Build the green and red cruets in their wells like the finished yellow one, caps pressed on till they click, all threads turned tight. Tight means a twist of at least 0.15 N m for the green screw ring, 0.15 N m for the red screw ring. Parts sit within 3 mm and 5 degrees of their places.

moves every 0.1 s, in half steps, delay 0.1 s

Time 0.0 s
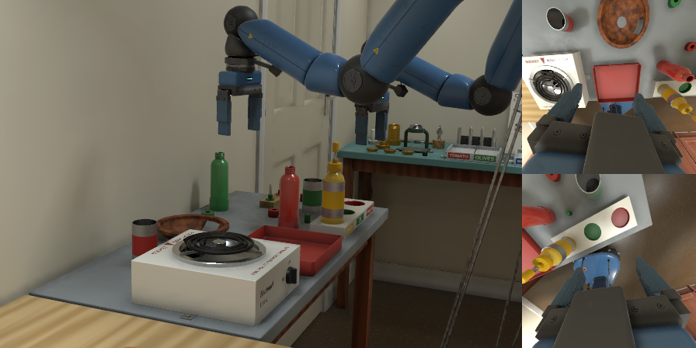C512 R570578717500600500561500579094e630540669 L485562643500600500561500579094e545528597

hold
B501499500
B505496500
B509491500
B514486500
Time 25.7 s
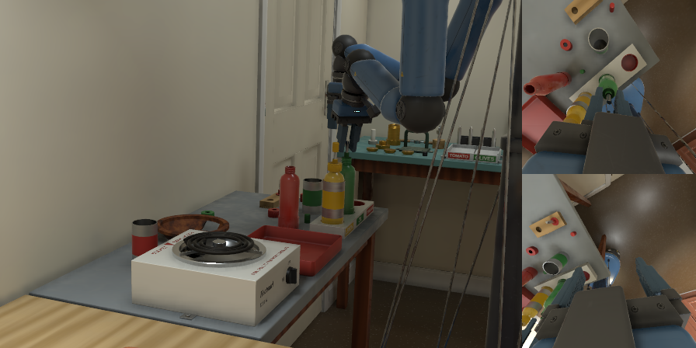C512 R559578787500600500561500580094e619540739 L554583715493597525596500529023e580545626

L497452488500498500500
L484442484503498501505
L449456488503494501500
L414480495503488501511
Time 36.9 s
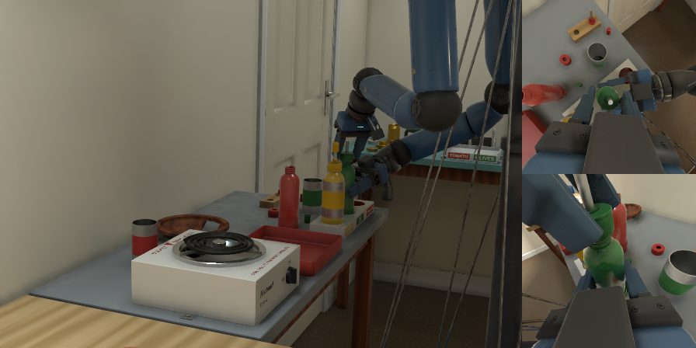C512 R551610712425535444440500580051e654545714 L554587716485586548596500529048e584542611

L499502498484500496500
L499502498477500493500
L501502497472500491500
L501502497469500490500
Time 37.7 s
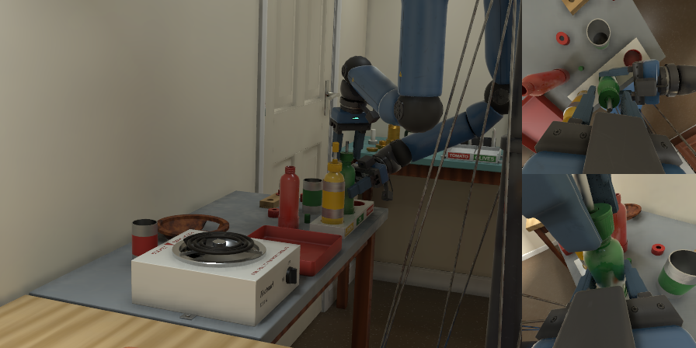C512 R551610712425535444440500580051e654545714 L554588714495599516596500529048e579546630

L501500497483500494500
L501500497489498497500
L500498500495492499500
L500500500497486499500
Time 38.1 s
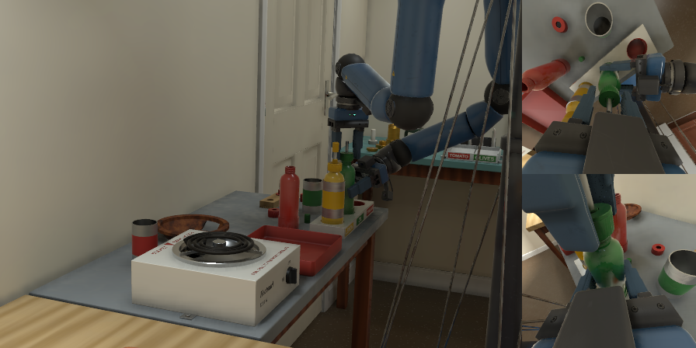C512 R551610712425535443440500580051e654545714 L554588714500600501595500530048e576546638

L500500500500490500500
hold
hold
L500500500500500500482
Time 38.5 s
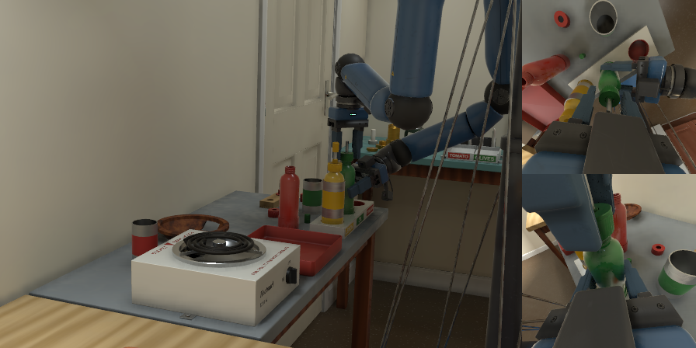C512 R551610712425535443440500580051e654545714 L554588714500600500593500536048e576546638

hold
hold
hold
hold
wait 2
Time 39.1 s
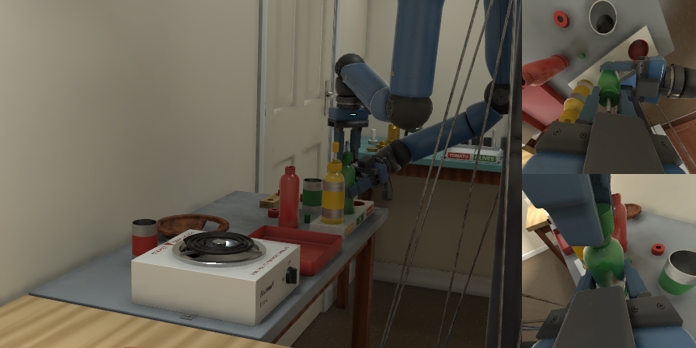C512 R551610712425535443440500580051e654545714 L554588714500600500593500536035e576546638

L500502500500500500493
L500504500500506500504
L500504500500540500500
L500504500500578500500
L500504500500594500500
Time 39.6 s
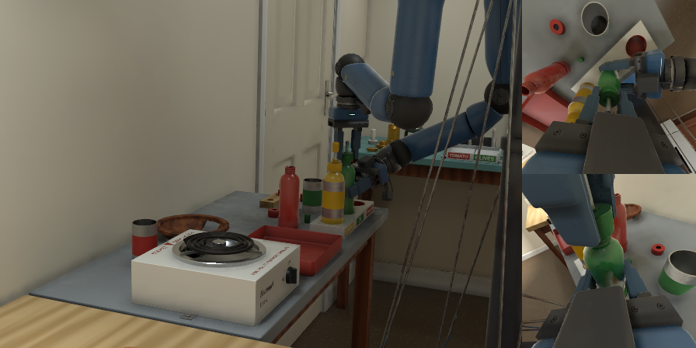C512 R551610712425534444440500580051e654545714 L554588714500600500599500516034e576546639

L500504500500598500500
L500504500500600500500
L500504500500598500500
L500504500500598500500
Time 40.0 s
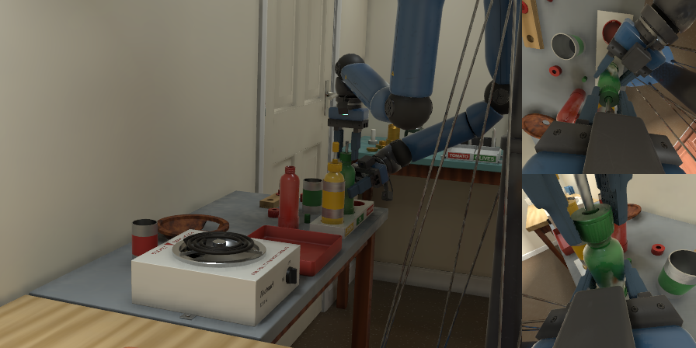C512 R551610712425534444440500580051e654545714 L554589714500600500584500446034e576546639

L500504500500598500500
L500504500500600500500
L500504500500600500500
L499504498500598500500
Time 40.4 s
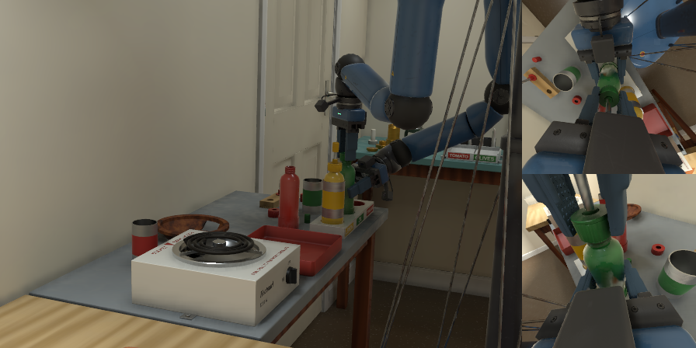C512 R551610712425534444440500580051e654545714 L554589714500600500525500403034e576546639

L499504498500598500500
L500504500500598500500
L500504500501598502500
L499504498501600502500
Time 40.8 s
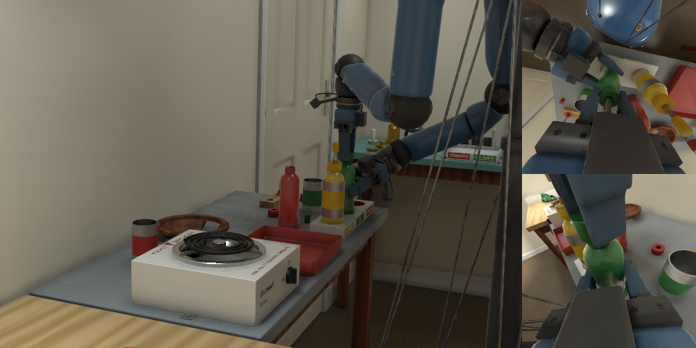C512 R551610712425535444440500580051e654545714 L554589714500600500462500407034e576546639

L499504498500592500500
L499504498500558500500
hold
L499504498500504500500
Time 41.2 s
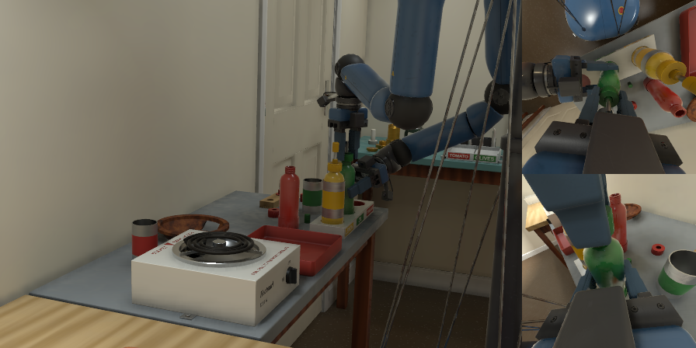C512 R551610712425535444440500580051e654545714 L554589714500600500416500446034e576546639

hold
L499504498500500500511
hold
hold
hold
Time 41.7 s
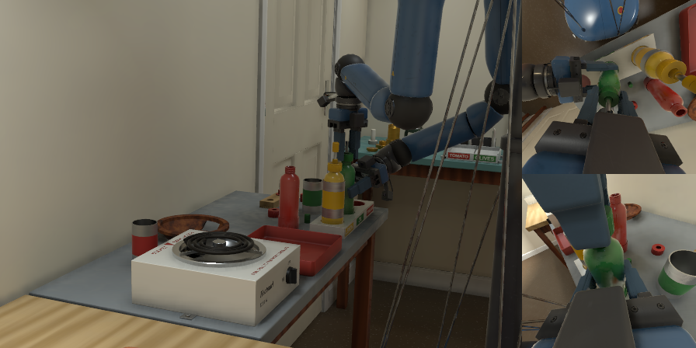C512 R551610712425535444440500580051e654545714 L554589714500600500415500447044e576546638

L502500499500494500500
L502498499500456500500
L500498500500414500500
L500500500500396500500
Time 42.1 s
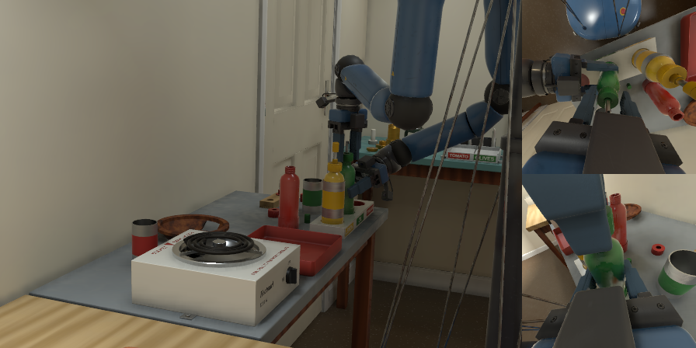C512 R551610712425535444440500580051e654545714 L554589714500600500423500436045e576546638

L500500500500392500500
L500500500500392500500
L500500500500392500500
L500500500499390498500
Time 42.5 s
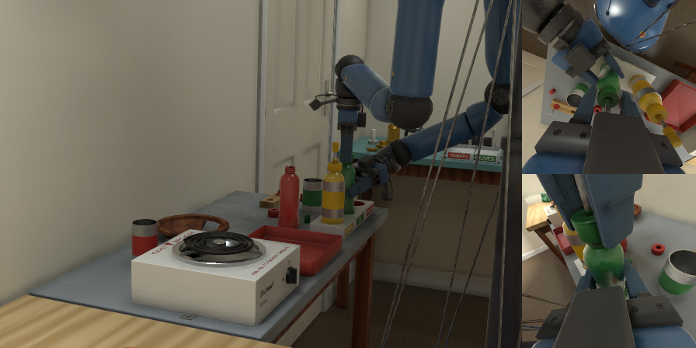C512 R551610712425535444440500580051e654545714 L554589714500600501493501400045e576546638

L500498500499392498500
L500498500500392500500
L500500500500392500500
L500500500500392500500
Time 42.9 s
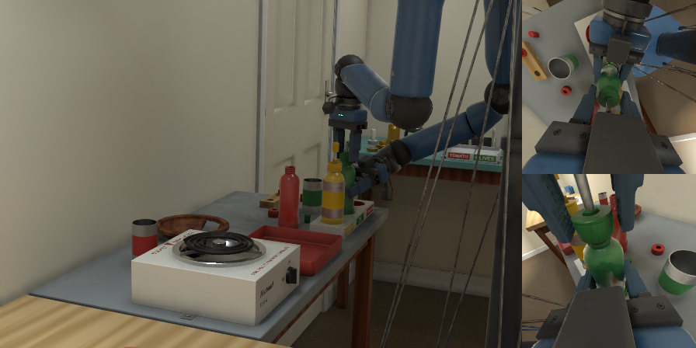C512 R551610712425535444440500580051e654545714 L554589714500600500561500420045e576546638

L500500500500392500500
L500498500500392500500
L500498500500392500500
L500500500500392500500
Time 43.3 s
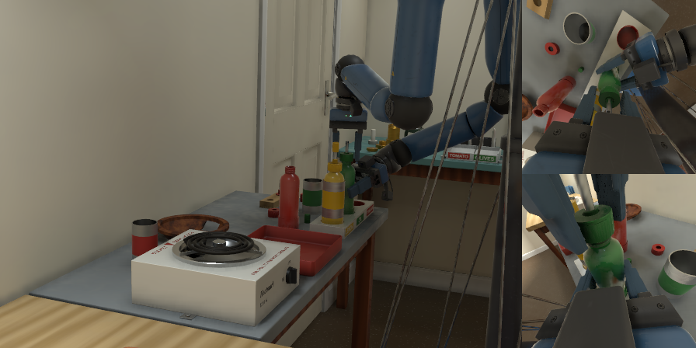C512 R551610712425535444440500580051e654545714 L554589714500600500600500501045e576546638

L500500500502392499500
L500500500502392499500
L502500499499392498500
L502500499499392498500
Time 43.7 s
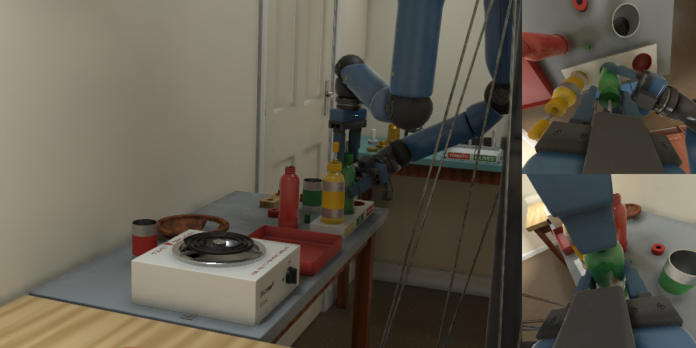C512 R551610712425535444440500580051e654545714 L554589714500600501575500566045e576546638

L500498500500392500500
L500498500500392500500
L500500500500392500500
L500500500500392500500
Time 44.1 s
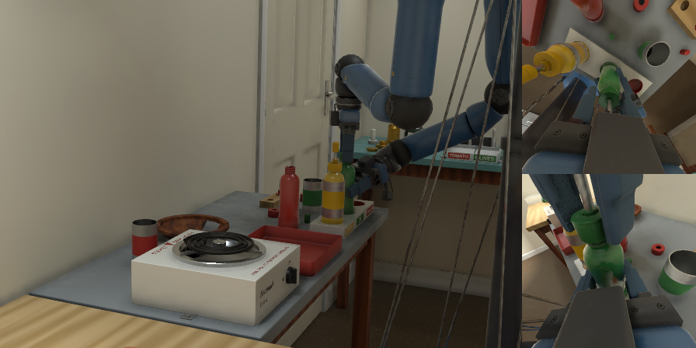C512 R551610712425535444440500580051e654545714 L554589714500600500492500600045e576546638

L500500500500392500500
L500498500500392500500
L500498500500392500500
L500500500502392499500
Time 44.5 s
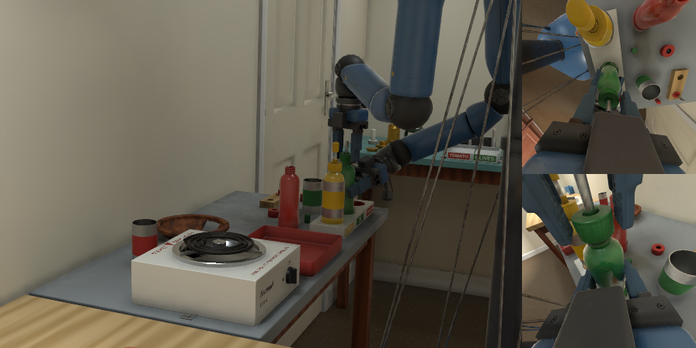C512 R551610712425535444440500580051e654545714 L554589714500600500421500562045e576546638

L500500500502400499500
L500500500500438500500
L500500500498478501500
hold
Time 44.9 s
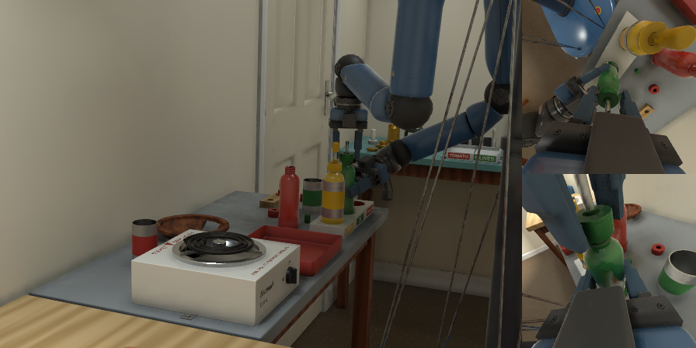C512 R551610712425535444440500580051e654545714 L554589714500600501400500499045e576546638

L500500500500500500484
hold
hold
hold
hold
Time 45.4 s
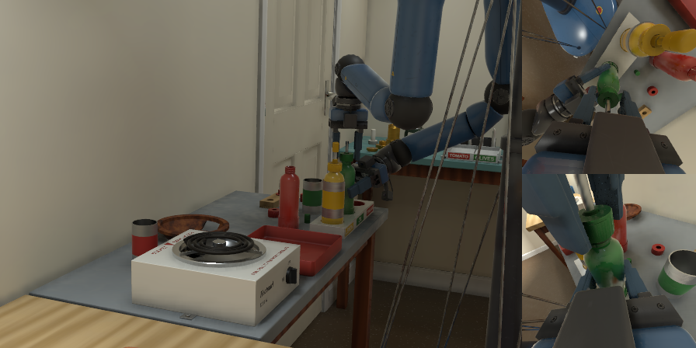C512 R551610712425535444440500580051e654545714 L554589714500600500400500498038e576546638

hold
L500498500500508500500
L500500500500546500493
L500500500500586500504
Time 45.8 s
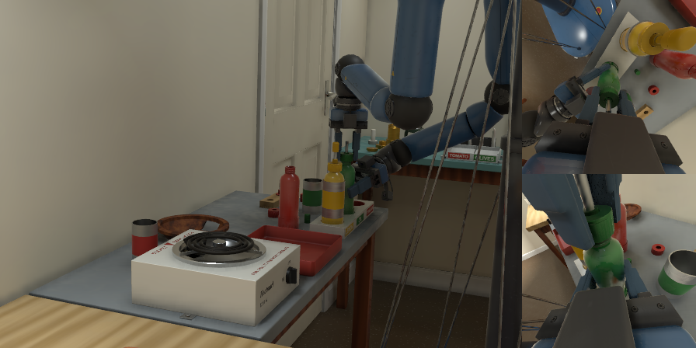C512 R551610712425535444440500580051e654545714 L554589714500600500400500505034e576546638

L500500500500604500500
L500500500500608500500
L500500500500608500500
L500500500500608500500
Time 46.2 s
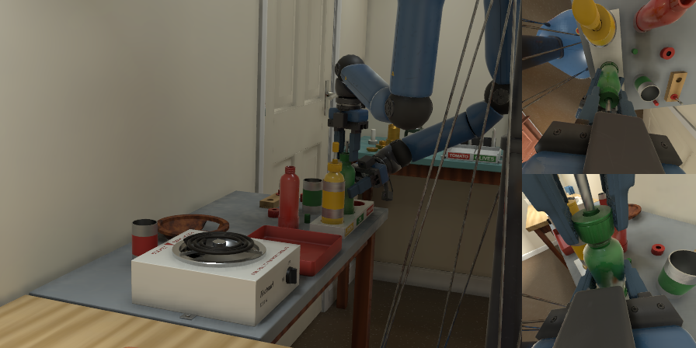C512 R551610712425534444440500580051e654545714 L554589714500600500432500574034e576546638

L500500500500608500500
L500500500500608500500
L500500500500608500500
L500500500500610500500
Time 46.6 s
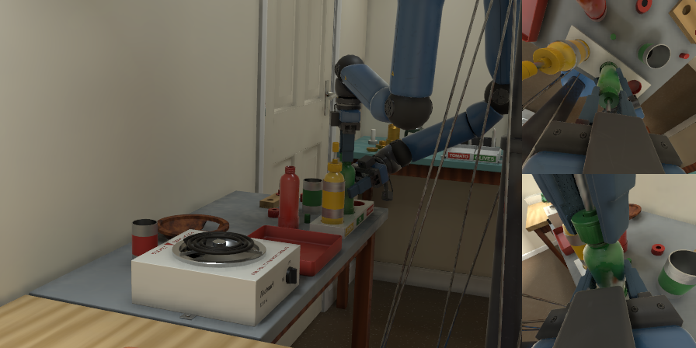C512 R551610712425534444440500580051e654545714 L554589714500600500507500600034e576546638

L500500500501610502500
L499500498501608502500
L499500498500608500500
L500500500500608500500
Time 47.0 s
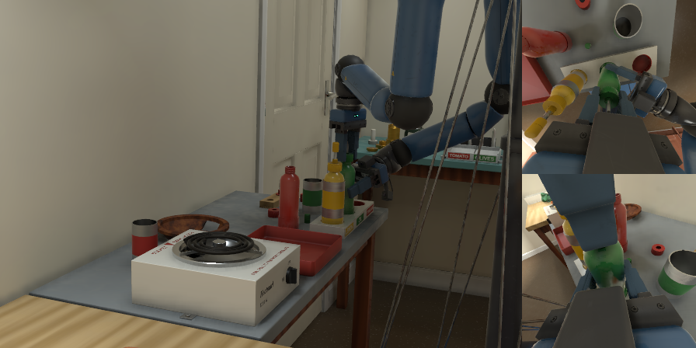C512 R551610712425535444440499580051e654545714 L554589714500600501579500562034e576546638

L500502500500608500500
L500502500501608502500
L499502498501608502500
L499502498500608500500
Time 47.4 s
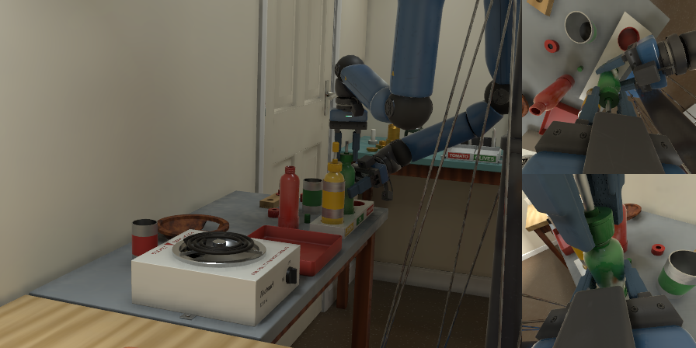C512 R551610712425535444440499580051e654545714 L554589714500600501599500485034e576546638

L499502498498608501500
L499502498499608503500
L499502498501608502500
L499502498501608502500
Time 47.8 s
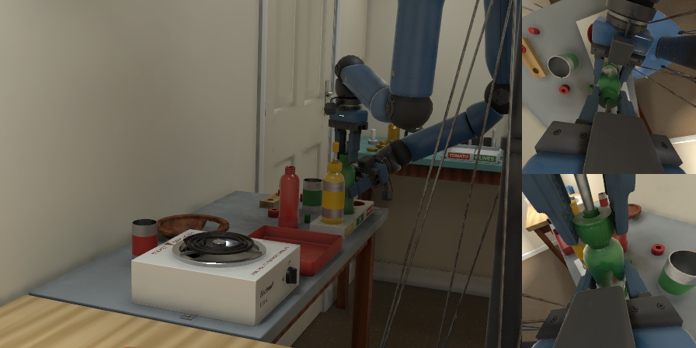C512 R551610712425535444440500580051e654545714 L554590714500600500564500423034e576546638

L499502498501610502500
L498502501501610502500
L498502501500608500500
L498502501501608502500
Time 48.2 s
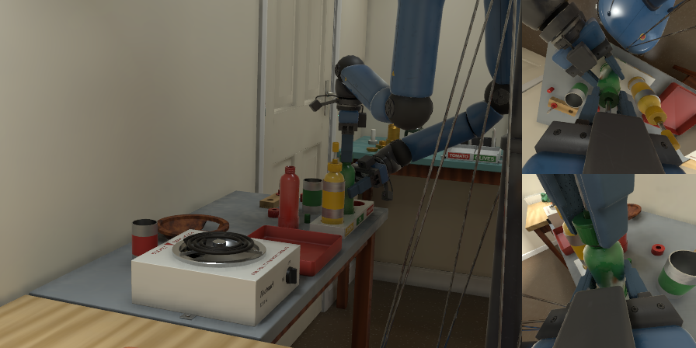C512 R551610712425535444440499580051e654545714 L554590714500600500487501401034e576546638

L500502500501608502500
L500502500501600502500
L498502501500562500500
L498502501500522500500
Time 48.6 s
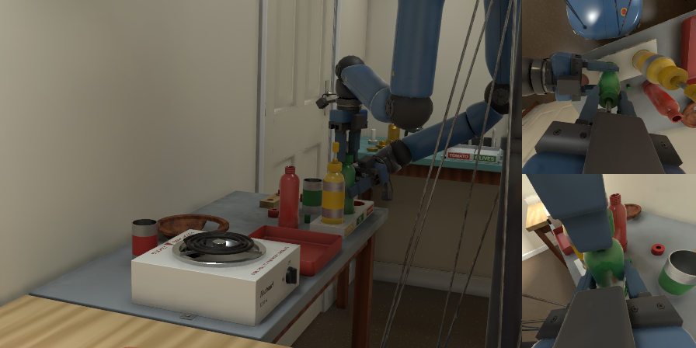C512 R551610712425534444440500580051e654545714 L554590714500600500417500444034e576546638

hold
hold
L500502500500500500512
hold
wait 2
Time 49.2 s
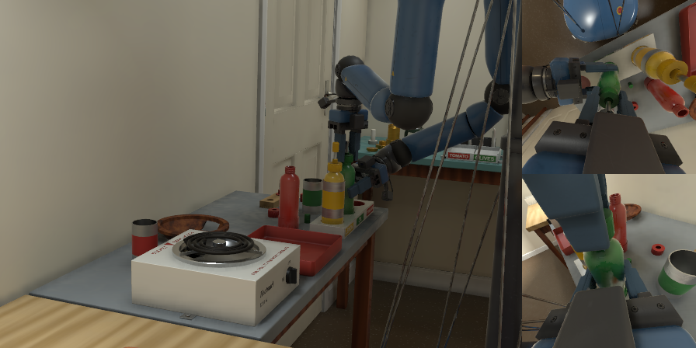C512 R551610712425534444440500580051e654545714 L554590714500600500414500448034e576546638

hold
hold
L500498500500492500500
L500498500500454500500
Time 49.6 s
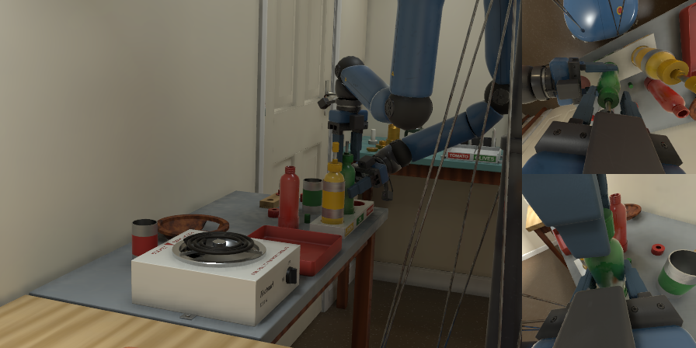C512 R551610712425534444440500580051e654545714 L554590714500600500415500448046e576546638

L500500500500414500500
L500500500500396500500
L500500500500392500500
L500498500500390500500
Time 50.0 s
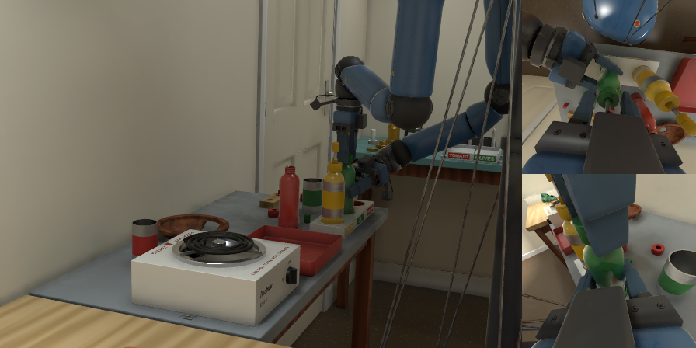C512 R551610712425535444440500580051e654545714 L554590714500600500463500407046e576546638

L500500500500390500500
L500500500500392500500
L500500500500392500500
L500498500500392500500
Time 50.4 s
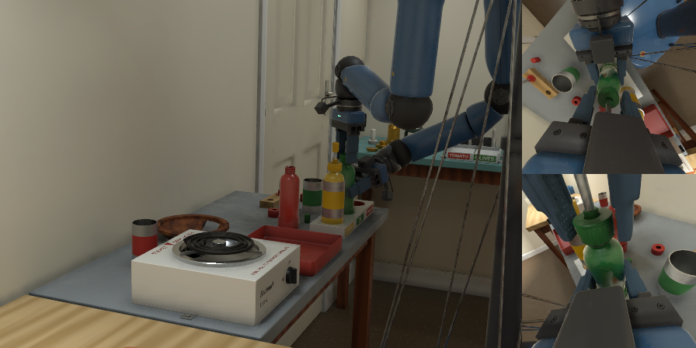C512 R551610712425535444440500580051e654545714 L554590714500600500534500406046e576546638

L500498500500392500500
L500500500500392500500
L500500500500392500500
L500500500500392500500
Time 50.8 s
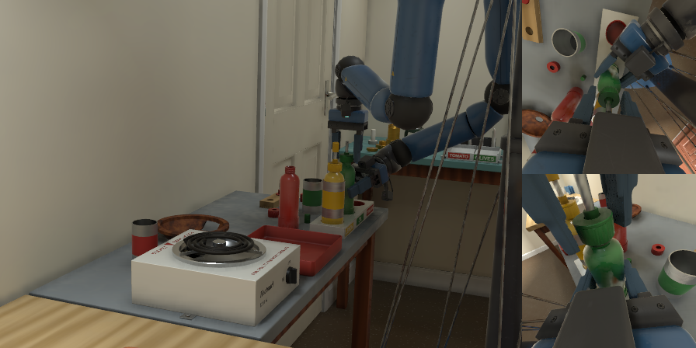C512 R551610712425535444440500580051e654545714 L554590714500600500596500470046e576546638

L500498500502392499500
L500498500502392499500
L499500498499392498500
L500500500499392498500
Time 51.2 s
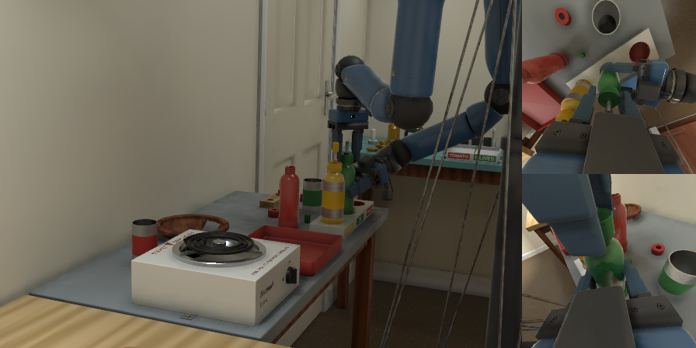C512 R551610712425535444440500580051e654545714 L554590714500600501591500541046e576546638

L500500500500392500500
L500500500500392500500
L500500500500392500500
L500498500500392500500
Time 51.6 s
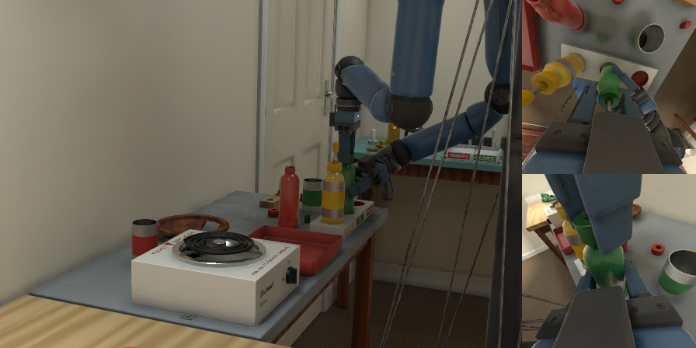C512 R551610712425535444440500580051e654545714 L554590714500600500533500595046e576546638

L500498500500392500500
L500500500502390499500
L500500500502392499500
L502500499500392500500
